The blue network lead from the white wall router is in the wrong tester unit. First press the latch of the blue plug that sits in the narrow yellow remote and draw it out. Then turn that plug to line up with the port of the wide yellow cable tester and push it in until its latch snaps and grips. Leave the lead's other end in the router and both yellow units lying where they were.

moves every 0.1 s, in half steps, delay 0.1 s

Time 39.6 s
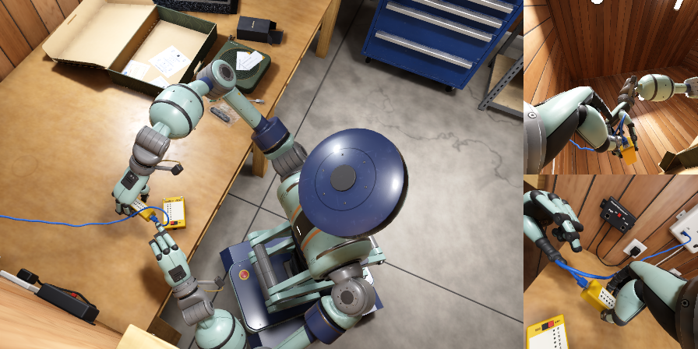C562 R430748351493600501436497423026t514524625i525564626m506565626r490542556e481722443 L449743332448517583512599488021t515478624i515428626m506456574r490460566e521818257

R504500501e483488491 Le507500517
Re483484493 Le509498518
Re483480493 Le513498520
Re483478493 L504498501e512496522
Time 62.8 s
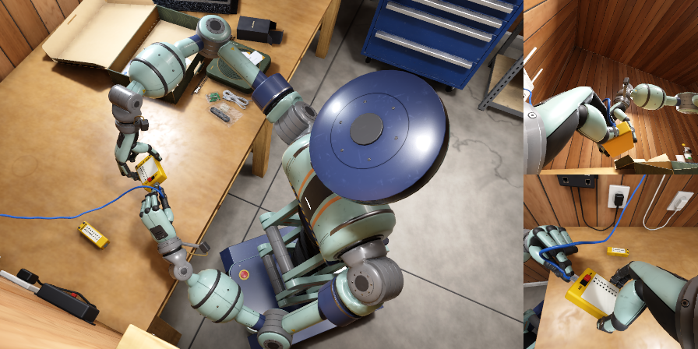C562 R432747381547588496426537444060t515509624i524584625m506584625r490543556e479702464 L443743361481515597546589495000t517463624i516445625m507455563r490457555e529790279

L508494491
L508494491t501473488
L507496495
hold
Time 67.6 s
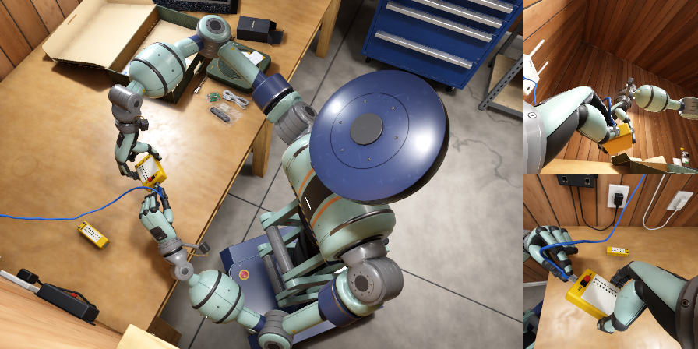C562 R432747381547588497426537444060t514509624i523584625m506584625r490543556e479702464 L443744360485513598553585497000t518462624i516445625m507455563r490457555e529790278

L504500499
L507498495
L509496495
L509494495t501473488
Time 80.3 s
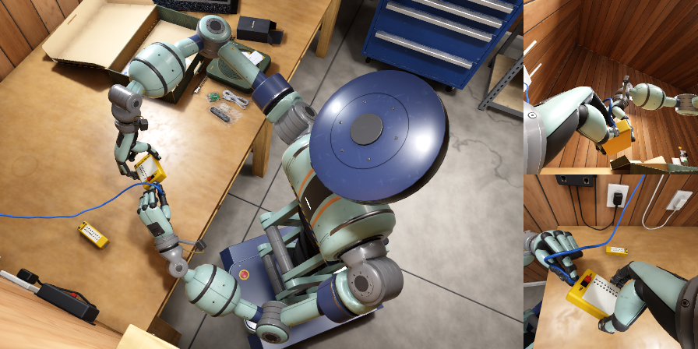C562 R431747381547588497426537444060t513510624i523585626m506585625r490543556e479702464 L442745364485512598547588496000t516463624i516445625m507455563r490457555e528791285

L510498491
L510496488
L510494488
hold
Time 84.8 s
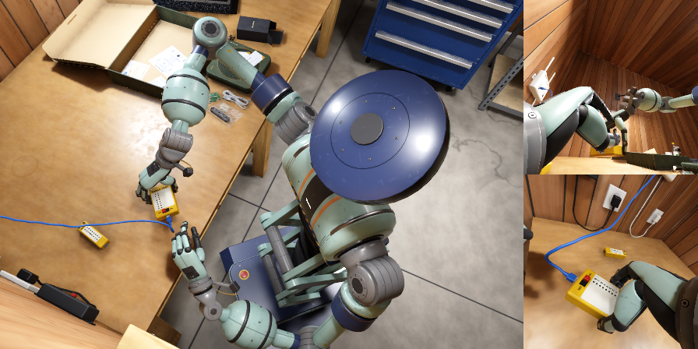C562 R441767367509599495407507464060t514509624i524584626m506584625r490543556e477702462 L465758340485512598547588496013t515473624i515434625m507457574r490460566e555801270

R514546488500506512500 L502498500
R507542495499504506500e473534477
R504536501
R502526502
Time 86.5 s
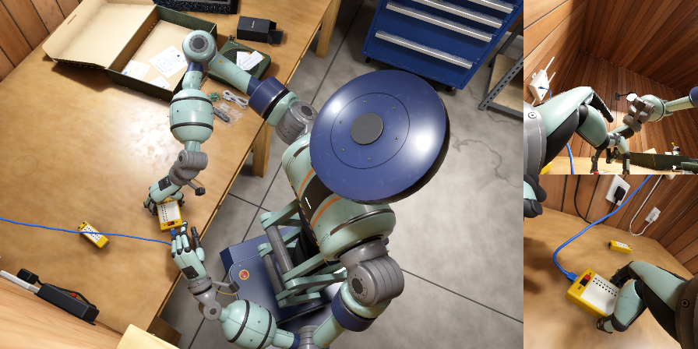C562 R442781365501600494405499468060t515509624i524584626m506584625r490543556e470708456 L464759340485512598547588496013t515473624i515434625m507457574r490460566e555801270

R502502502
R502504502
hold
R504504501t501524497i499487499m500489499
Rt500508500i500496500m500496500
Rt500499500i500501500m500501500
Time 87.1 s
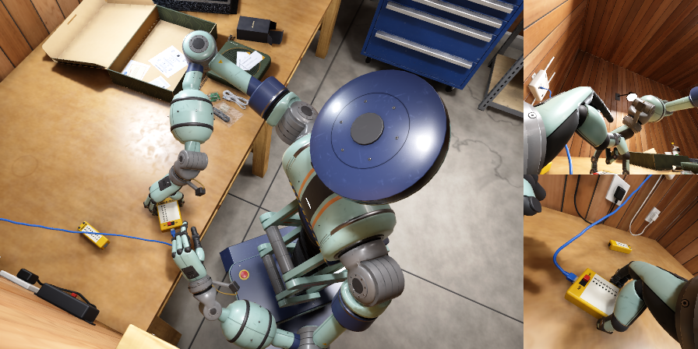C562 R442781364500600494405499468061t515508624i524584626m507584625r490543556e470709456 L465759340485512598547588496013t515473624i515434625m507457574r490460566e555801270

hold
Ri500501500m500501500
Rt500499500i500501500m500501500
Rt500498500i500503500m500503500
Rt500493500i500507500m500508501r500499503
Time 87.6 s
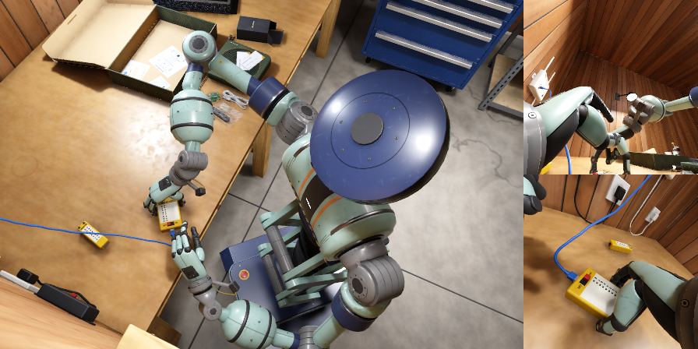C562 R442781365501600494405499468065t516506624i524587626m507586624r490543556e470709456 L465759340485512598547588496013t515473624i515434625m507457574r490460566e555801270

Rt500490500i500511500m500513501r500498506
Rt500486499i500510500m500518500r500497507
Rt500494500m500517500r500499506
Rt500499500i500501500m499512499r500500504
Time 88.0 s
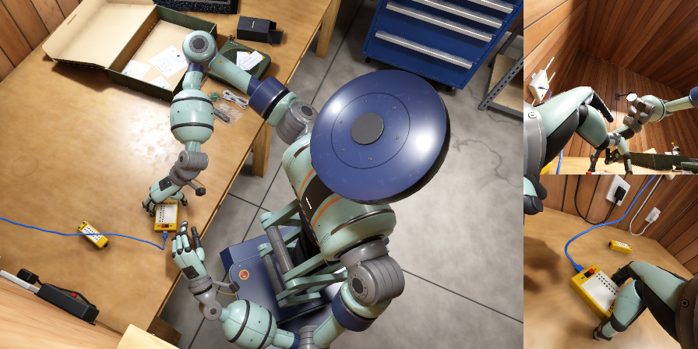C562 R442781365501600494405499468090t515494624i524599626m507599625r490540562e470709456 L465758340485512598547588496013t515473624i515434625m507457574r490460566e555801270

R502500502t500503501i500498500
R502496502m499502500r500500502
R502488502m500496501
R501472506m501493501
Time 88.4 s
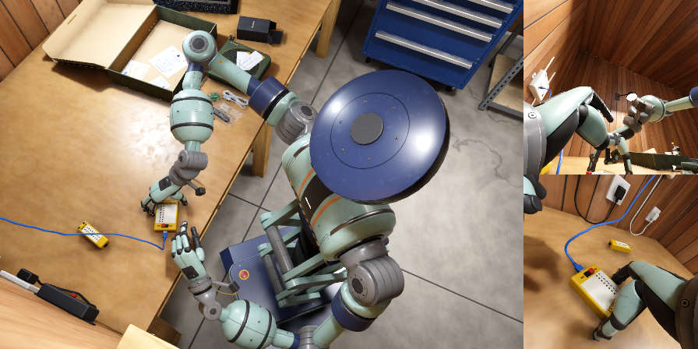C562 R442781365501600494405499468092t515496624i524598626m506607624r490540565e470709456 L464759340485512598547588496013t515473624i515434625m507457574r490460566e555801270

R500456512
R496442522m500495500
R492434533t500503500i500499500m500499500
R488430549t500509501i499496500m500496500r500500497
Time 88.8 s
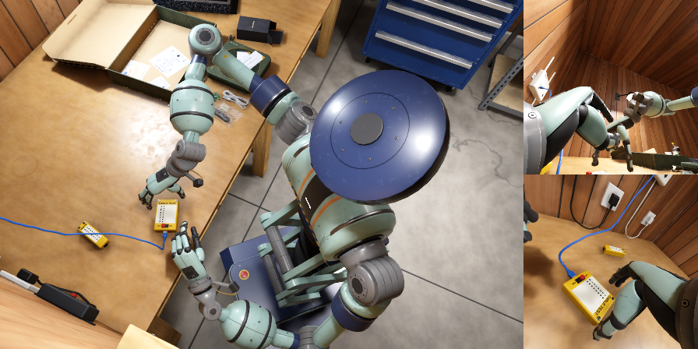C562 R441771368501600494405499468087t515496625i524597626m506600625r490540566e474707460 L464759340485512598547588496013t515473624i515434625m507457574r490460566e555801270

R484434558t500499500i500501500m500499500r499500500
R484438560i500501499m500498500r500500501
R485448554i500502500
R492468533
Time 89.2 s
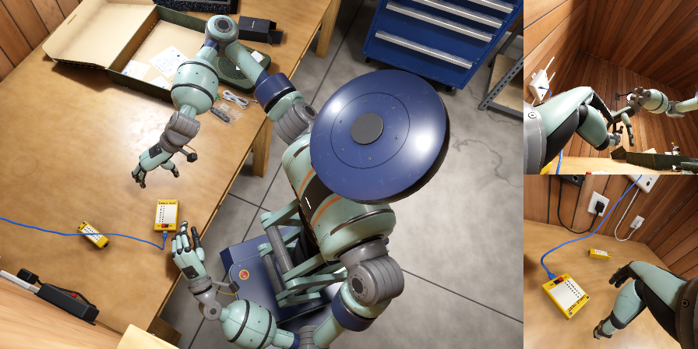C562 R438758380501600494405499468085t515497625i524597625m506598625r490540566e484708471 L464759340485512598547588496013t515473624i515434625m507457574r490460566e555801270

R498488512
hold
hold
hold
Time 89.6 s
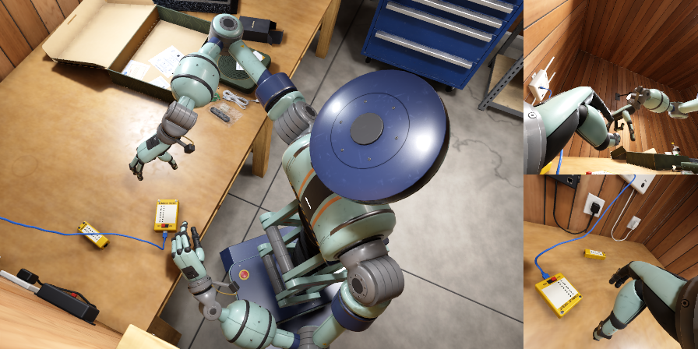C562 R437755382501600494405499468086t515496625i523597626m506597625r490540567e487709474 L464759340485512598547588496013t515473624i515434625m507457574r490460566e555801270

hold
hold
hold
hold
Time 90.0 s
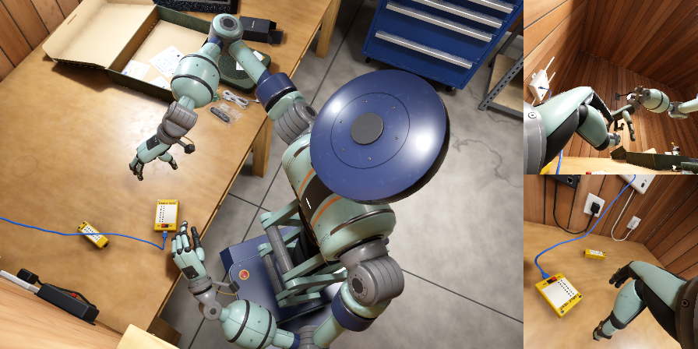C562 R437755382501600494405499468086t515496625i523597626m506597625r490540567e487709474 L464759340485512598547588496013t515473624i515434625m507457574r490460566e555801270

hold
R504498503
hold
hold
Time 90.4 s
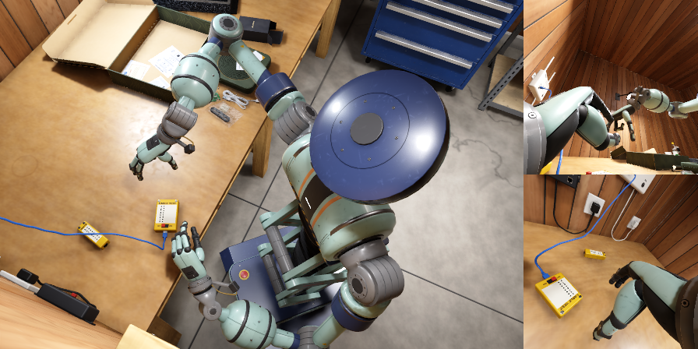C562 R437755382501600495405499468086t515496625i523597626m506597625r490540567e487709474 L464759340485512598547588496013t515473624i515434625m507457574r490460566e555801270

done
